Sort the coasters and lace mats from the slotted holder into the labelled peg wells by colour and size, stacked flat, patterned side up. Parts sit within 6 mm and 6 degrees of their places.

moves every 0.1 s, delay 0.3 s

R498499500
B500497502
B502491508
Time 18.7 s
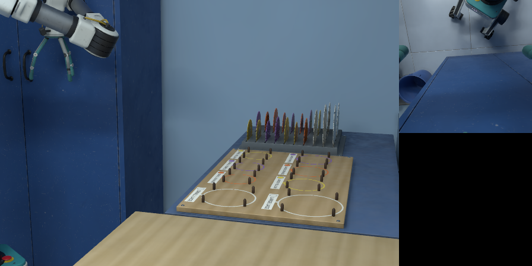C512 R366564790500600500436500577175t500404700i583548700m417548700e417526726

B504481515
B506471523
B508462531
B510454538
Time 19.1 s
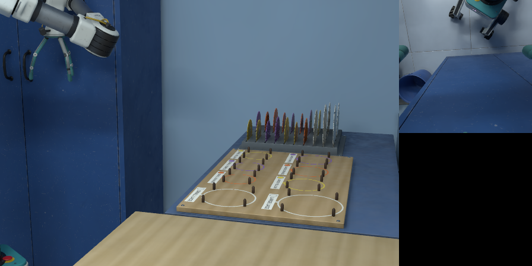C512 R366564790500600500435500576175t500404700i583548700m417548700e418526726

B512447543
B514442548
B515437552
B516434555
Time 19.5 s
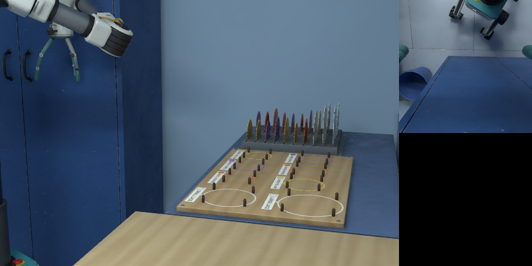C512 R374564786500600500428500569175t500404700i583548700m417548700e430526726

B517431557
B517430558
B517430558
B517433557
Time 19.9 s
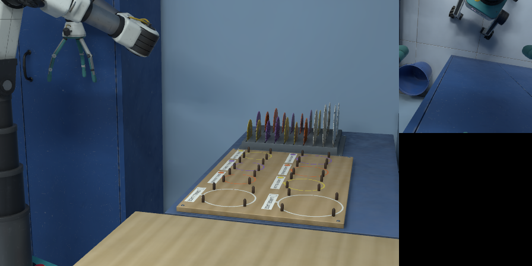C512 R387564780500600500418500558175t500404700i583548700m417548700e450526730

B516436554
B514440550
B512446545
B511453539
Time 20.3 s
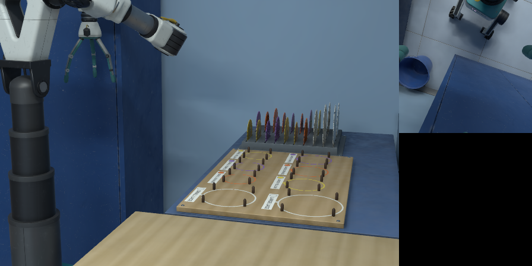C512 R402564777500600500410500543175t500404700i583548700m417548700e472526739

B509460532
B507468526
B504478519
B502488510
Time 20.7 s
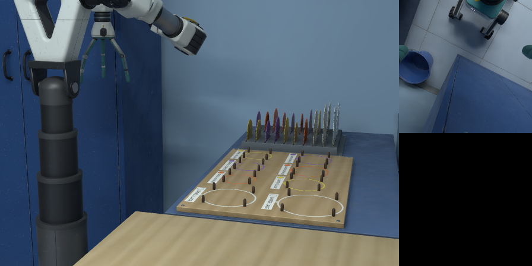C512 R413564776500600500405500532175t500404700i583548700m417548700e487526748

hold
hold
hold
hold
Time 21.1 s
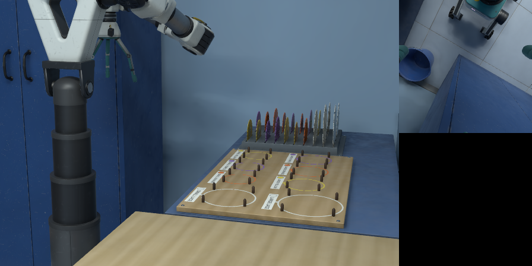C512 R417564776500600500404500527175t500404700i583548700m417548700e493526753

hold
hold
R501499499
hold
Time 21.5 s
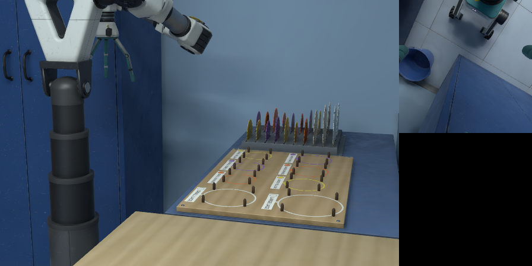C512 R415564777500600500404500527175t500404700i583548700m417548700e493526753

hold
hold
R517497492500496498500t500505500i496498500m504498500e525482493
R536495484500492496500t500510500i491495500m509495500e545462486
R553493478501489495500t500512500i490494500m510494500e561445477
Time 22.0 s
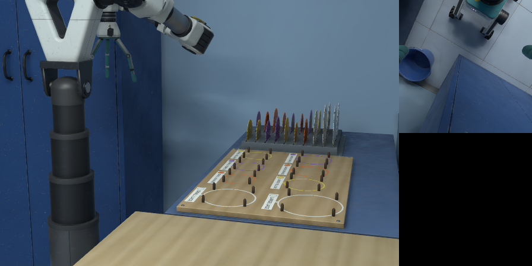C512 R416564776500600500404500527175t500404700i583548700m417548700e495526752

R557492476500489495500t500511500i491494500m509494500e560440471
R557492476500489495500t500511500i491495500m509495500e556441465
R556491476499489495500t500511500i490495500m510495500e551454458
R555492476499489495500t500511500i490495500m510495500e544470453
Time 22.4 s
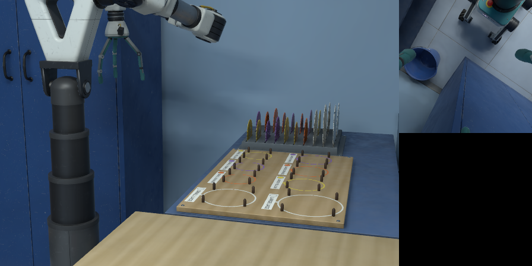C512 R429563772504600501402504519155t500416700i573542700m427542700e505516749

R555492476499489495500t500511500i491494500m509494500e540480448
R555493476500488494500t500511500i491494500m509494500e537485444
R555492477500488494500t500511500i490494500m510494500
R555492476500488494500t500511500i490495500m510495500
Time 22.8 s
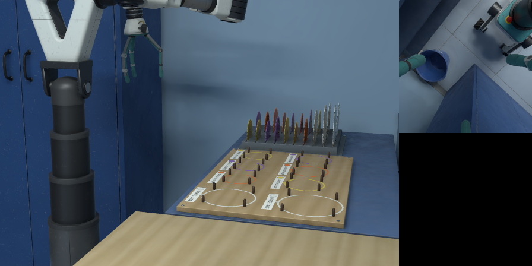C512 R449560764509600502401509506126t500431700i560535700m440535700e523499736

R552492477500489494500t500511500i490495500m510495500
R537495483t500512500i490494500m510494500
Rt500512500i490494500m510494500
R504498498t500512500i490494500m510494500
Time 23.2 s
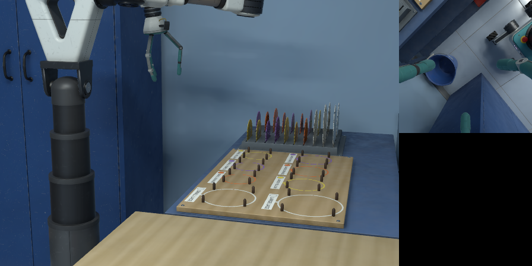C512 R469558756515599504402515492097t500446700i548528700m452528700e535494717

Rt500512500i489494500m511494500
Rt500512500i489494500m511494500
R498499499t500513500i489494500m511494500
Rt500513500i489494500m511494500
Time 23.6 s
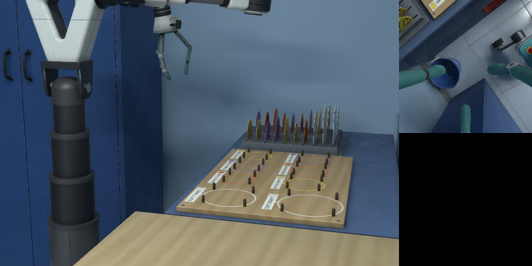C512 R476557753517598505402518487066t500462700i535520700m465520700e539492706

Rt500512500i489493500m511493500
R498499499t500506500i491494500m509494500
Rt500503500i495497500m505497500
Rt500504498i496498498m504498498
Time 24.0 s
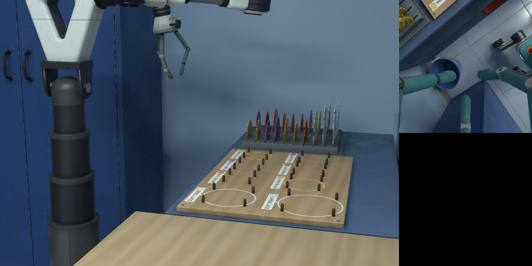C512 R476557753517598505402518487033t500479700i521512700m479512700e539492706

R498498499t500501500i499500500m501500500
hold
hold
hold
R498499500500499500500
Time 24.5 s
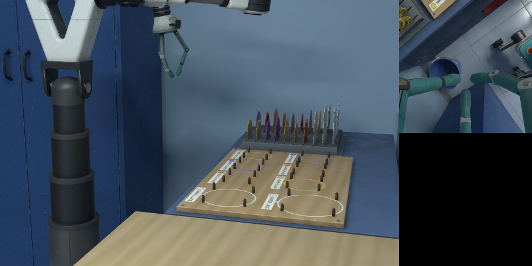C512 R476557753518598505402518487017t500485699i513508699m487508699e539492706

R497499501
R496499502500497501500
R494498505501495502500
R492498508501492503500e501507495
R490497511502489503500e501510496
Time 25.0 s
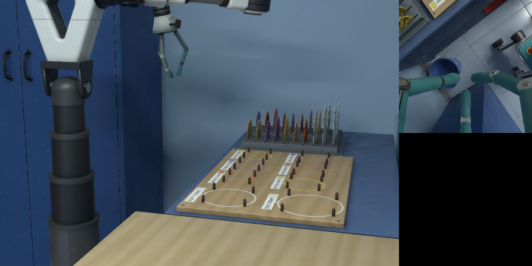C512 R476557754517598505403518486018t500485700i514508700m486508700e539492706

R488497513502487504500e499516497
R487496516503484505500e499517495
R486495519504483506500e499519494
R486494521505481507500e498518494
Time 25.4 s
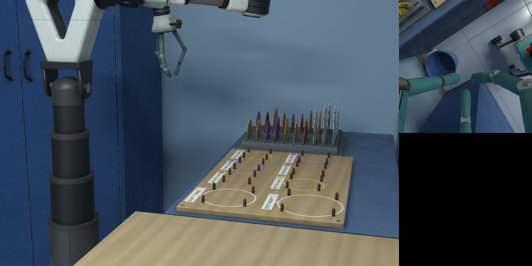C512 R473557757513599508404515477018t500485700i514508700m486508700e539494707

R485493523506479507500e498522493
R486491524507477507500e498525491
R487490525509476507500e497526489
R490489526510476506500e496528489
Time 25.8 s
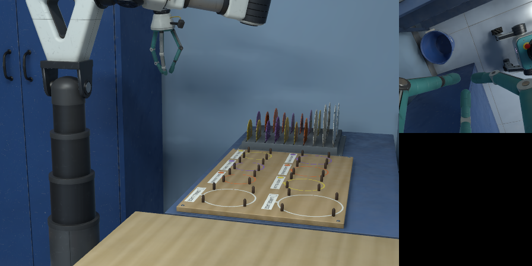C512 R468555764504599514409509459018t500485700i514508700m486508700e538500707

R493488527512476506500e496530485
R497488528513476505500e495532483
R502488527515476504500e494533480
R509488526516477503500e493533477
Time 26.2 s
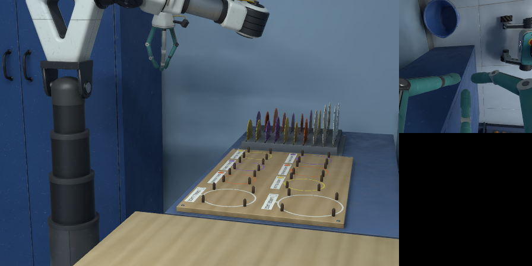C512 R464552773491597522424508436018t500485700i514508700m486508700e536509706

R516488525517478502500e492534473
R523488523518480500500e491533470
R531490520519481498500e490533467
R539493516520483495500e489532463
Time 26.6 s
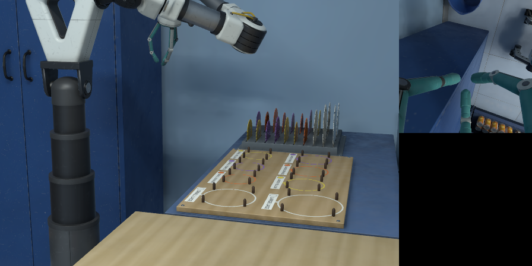C512 R464548783478592534444516419018t500485700i514508700m486508700e534520702

R547496511520485493500e487531461
R555499506519488490500e486529458
R562502500518490488500e485526456
R567505493516491486500e485523455
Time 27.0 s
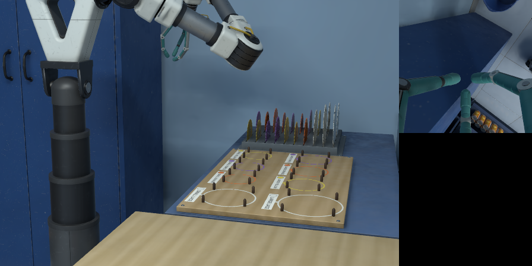C512 R475545791470583547463535414018t500485700i514508700m486508700e530531693

R572507486515493484500e484520454
R575509478513494482500e483517453
R576510471511496480500e483513453
R576511464508496478500e483509453
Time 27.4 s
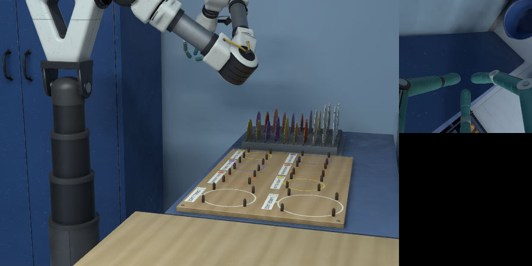C512 R497545792474576560480556420018t500485700i514508700m486508700e525541679

R575510458506497477500e483506454
R573509453504498477500
R570508449502499477500
R565506447500499478500
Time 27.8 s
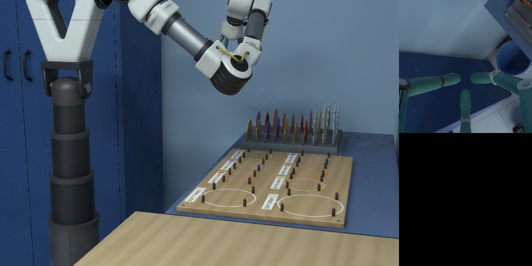C512 R524549783487572568498569427018t500485700i514508700m486508700e520546663

R560504446498499479500
R554502446497499480500
R548500448496499481500
R542498450495499483500e490492471
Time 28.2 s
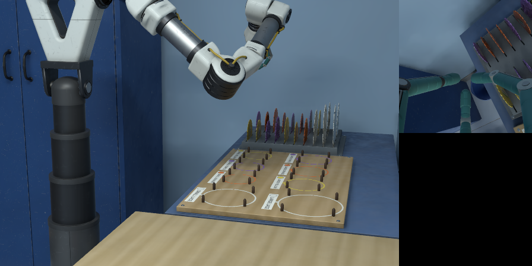C512 R549552766504571570518569429018t500485700i514508700m486508700e514546648

R536497455495500485500e492491474
R530496461495500487500e493491478
R524496468496500489500e493494483
R518496474497500491500
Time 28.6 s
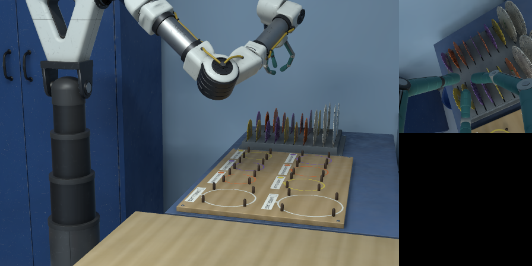C512 R567552749518572567533560427018t500485700i514508700m486508700e510545638

R512497482498500494500
R506497489
R502498495499500498500
hold
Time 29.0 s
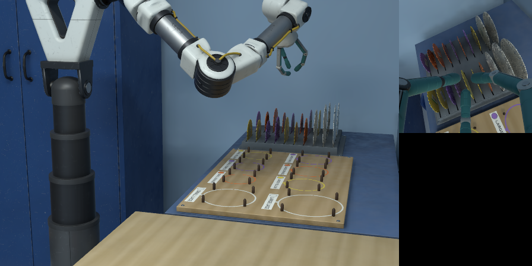C512 R576551737526572564540553425018t500485700i514508700m486508700e507542631

hold
hold
hold
hold
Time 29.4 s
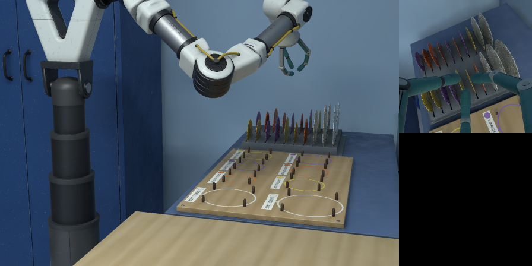C512 R578551735528572564541551424018t500485700i514508700m486508700e506542630

R499498502
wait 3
R498498500
hold
hold
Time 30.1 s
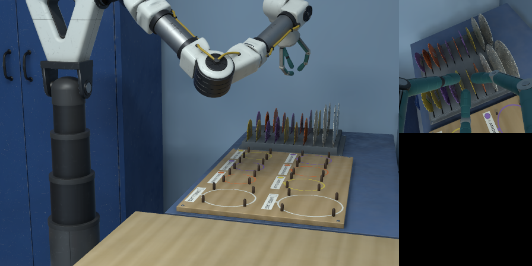C512 R578551736528572564541551424018t500485700i514508700m486508700e507542630

R499500500
R499506500e502500495
R499515500e503505492
R498524500e503511491
R499531500e501518492
R499531501500500500500e501521494
R499531500e501522496
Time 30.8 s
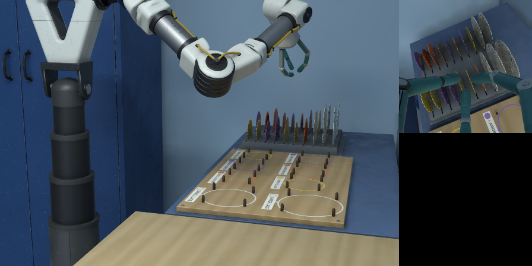C512 R578553736528572564541551424018t500485700i514508700m486508700e507542628

R499527500e501522497
R499522500e502520498
R498513500e503515499
Re503508499
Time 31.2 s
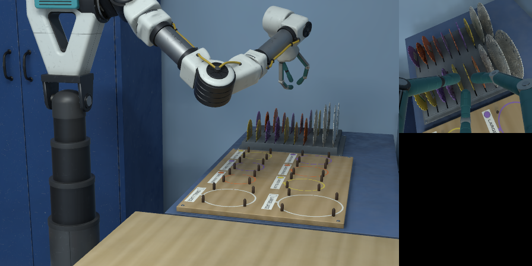C512 R578564736528572564541551424018t500485700i514508700m486508700e507549626

hold
hold
R499499500
hold
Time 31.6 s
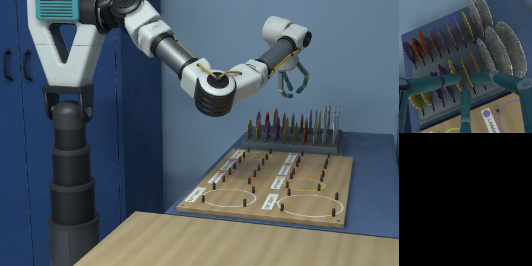C512 R578570736528572563541551424018t500485700i514508700m486508700e508554625

hold
R507499498500497498500
R515499495499494495500
R524503493499490490500
R528508492498486486500
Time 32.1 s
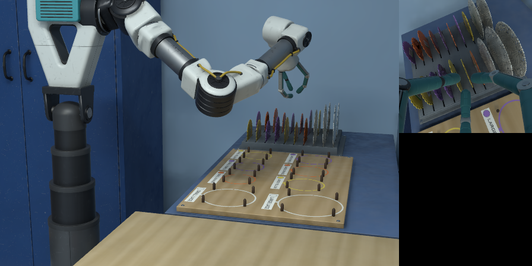C512 R578570736528572564541551424018t500485700i514508700m486508700e508554625

R529513492498483484500
R530515491498482483500
R530516492498482483500
R530517492498482483500
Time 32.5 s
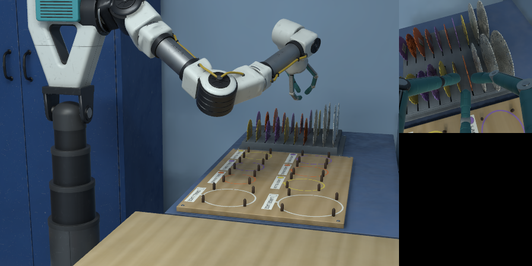C512 R586572734528570566556544430018t500485700i514508700m486508700e508554625

R530518493498482482500
R530518494498483482500
R529519495498483482500
R529518496498483483500
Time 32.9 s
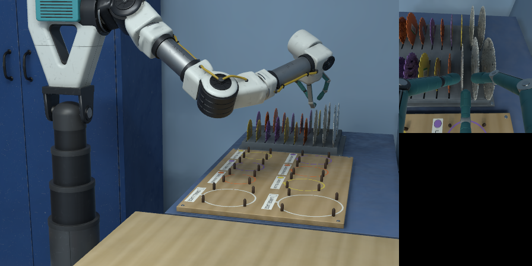C512 R596577731526566570577530443018t500485700i514508700m486508700e509555627

R528520498498483484500
R527521501498484485500
R520519505499489489500
R512514508
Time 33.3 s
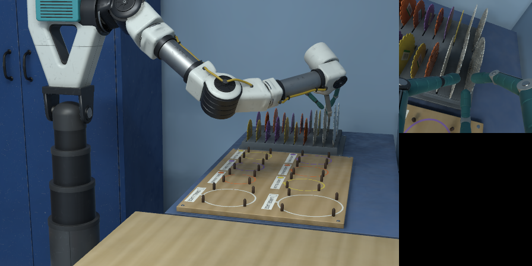C512 R607584730524563574591512461018t500485700i514508700m486508700e512557632

R504507507
R500502504499500499500
hold
hold
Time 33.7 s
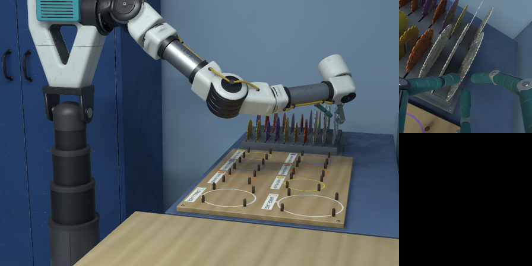C512 R613590732521561577596501472018t500485700i514508700m486508700e516558639

hold
R500503507t500506500i495497500m505497500
R501508512
R502509514t500506500i495497500m505497500
R502506510t500506500i495497500m505497500
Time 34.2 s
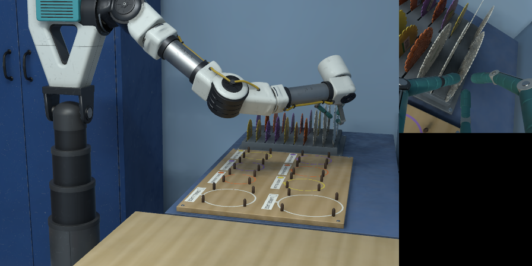C512 R614591732522561576596500472018t500485700i514508700m486508700e516557639

Rt500506500i495497500m505497500
R500500501t500501499i499499499m505496499
Rt500505497i495496497m504496497
R499500500t500510496i490493495m509493495
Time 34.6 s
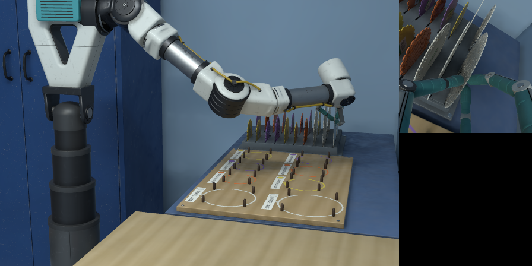C512 R615594736522561576596500472005t500492700i508505700m493505700e517558642

Rt500513495i487491494m511492494
hold
Rt500511496i489491495m511491495
R498498500
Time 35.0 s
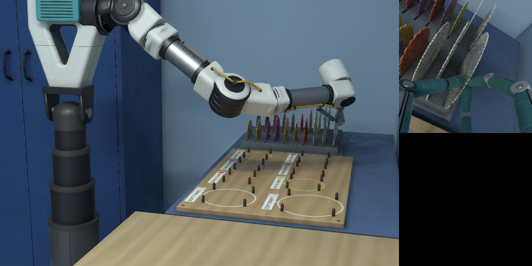C512 R615594737522561576596500472001t500493699i505504699m495504699e518558643

R498494498
R497487494
R496473487
R494462482e500491489
R494467485e500493492
R495480492i490490495m510490495e501496498
